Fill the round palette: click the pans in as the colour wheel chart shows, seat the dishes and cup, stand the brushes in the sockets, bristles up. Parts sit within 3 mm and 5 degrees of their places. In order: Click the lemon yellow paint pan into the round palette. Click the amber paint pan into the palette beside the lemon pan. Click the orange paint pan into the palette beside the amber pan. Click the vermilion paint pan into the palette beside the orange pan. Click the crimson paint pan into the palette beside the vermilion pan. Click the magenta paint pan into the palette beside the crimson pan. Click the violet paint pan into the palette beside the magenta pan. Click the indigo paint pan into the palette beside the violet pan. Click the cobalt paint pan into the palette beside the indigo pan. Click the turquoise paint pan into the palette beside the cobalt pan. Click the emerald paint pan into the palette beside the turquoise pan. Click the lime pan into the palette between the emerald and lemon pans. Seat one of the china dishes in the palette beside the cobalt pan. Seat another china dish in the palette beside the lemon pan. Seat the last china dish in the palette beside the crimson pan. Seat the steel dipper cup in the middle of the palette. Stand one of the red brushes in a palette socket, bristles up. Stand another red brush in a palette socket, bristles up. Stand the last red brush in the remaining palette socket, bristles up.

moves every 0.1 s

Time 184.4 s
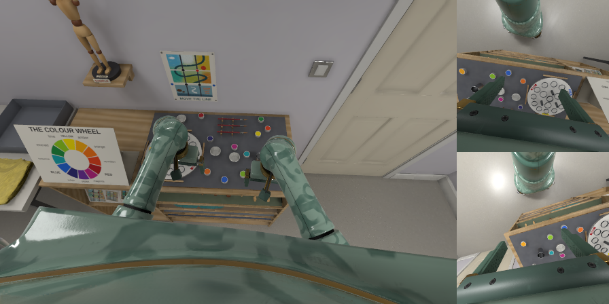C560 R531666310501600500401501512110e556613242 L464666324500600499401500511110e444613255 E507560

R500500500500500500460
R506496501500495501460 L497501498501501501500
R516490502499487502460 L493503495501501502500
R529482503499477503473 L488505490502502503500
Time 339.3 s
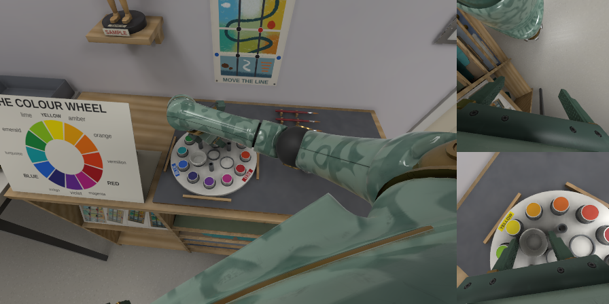C556 R491644362535588531566501425062e538593315 L419685233497600509423504436110e447608165 E470555

hold
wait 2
R502488499500499500500
R506477498499497501500
R521477493496492503500
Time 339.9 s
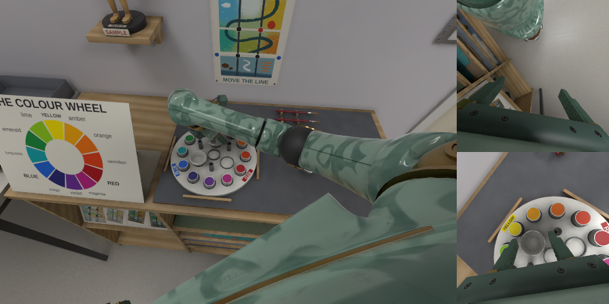C556 R493637361532589531569501428062e540593315 L419685233497600509423504436110e447608165 E470555

R538482488494487505500
R548488486493484505500
R549493485493484505508
R549496484492484504500
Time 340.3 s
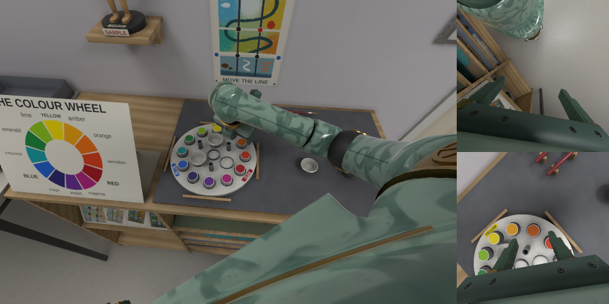C556 R513633354517594528585501447070e566594313 L419685233497600509423504436110e446608165 E470555

R550497484491484504500
R551498483491484504500
R550499482491484503500
R550500483491484502500
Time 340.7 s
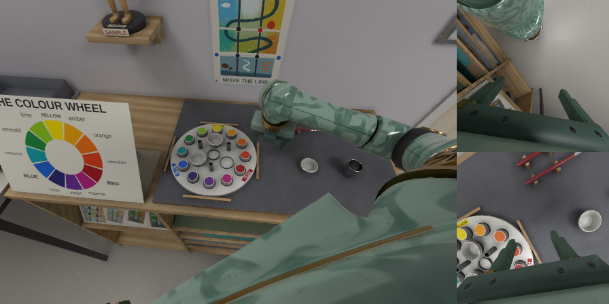C556 R535632347506598519595500469070e594585307 L419685233497600509423504436110e446608165 E470555

R551501483491484502500
R552501482490484502500e548453480
R552502482490485501500e540447483
R546505484492486501500e529451487
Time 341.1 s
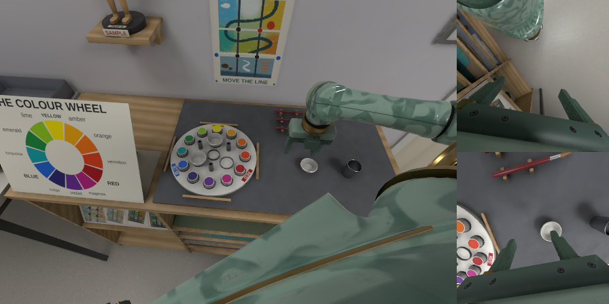C556 R557633339501600506600500493070e615565299 L419685233497600509423504436110e446608165 E470555

R540508487493487500500e519472484
R526513491495491499500e509494487
R511517495
R502514499
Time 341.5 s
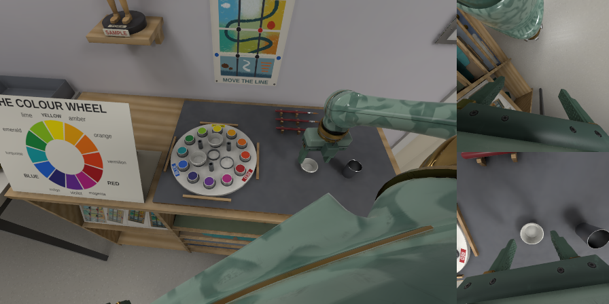C556 R566639336500600500600500503070e620559294 L419685233497600509423504436110e446608165 E470555

R499508500500500500500
R500504500
hold
hold
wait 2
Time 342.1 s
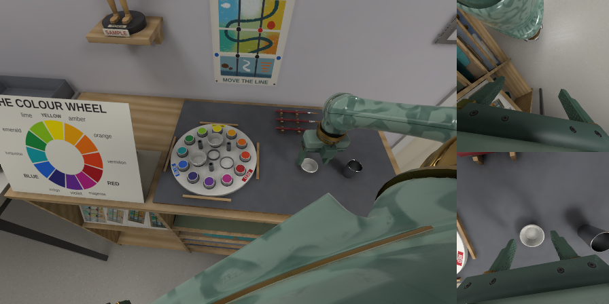C556 R566641336500600500600500503070e619561294 L419685233497600509423503436110e447608165 E470555

R499507499
R498513499
R498513500
R499511500
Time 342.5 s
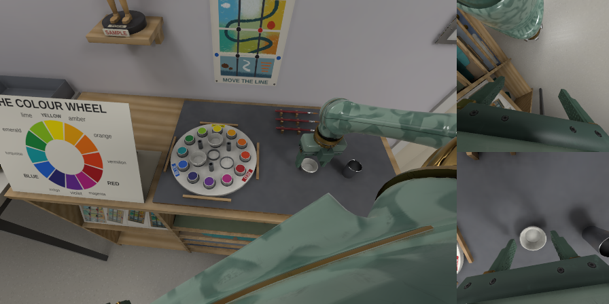C556 R566645336500600500600500503070e618565293 L419685233497600509423503436110e447608165 E470555

R500508500
R500505500
R500502500
hold
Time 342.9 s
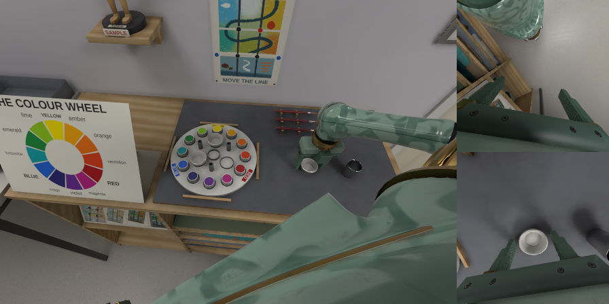C556 R566648336500600500600500503070e617567292 L419685233497600509423503436110e447608165 E470555

hold
R500500500500500500460
R500500500500500500460
R500500500500500500460
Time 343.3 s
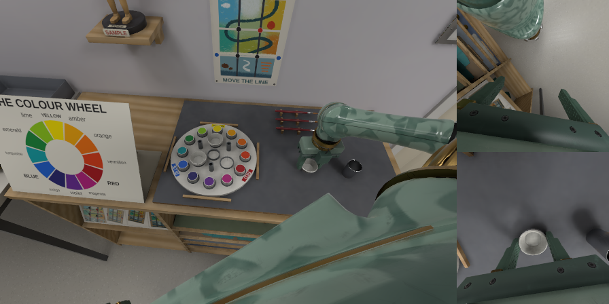C556 R566648336500600500600500503052e617568292 L419685233497600509423503436110e447608165 E470555

R500500499500500500490
R500500499500500500490
R500500500500500500490
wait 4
R497488500500498500500
R491477500500494500500
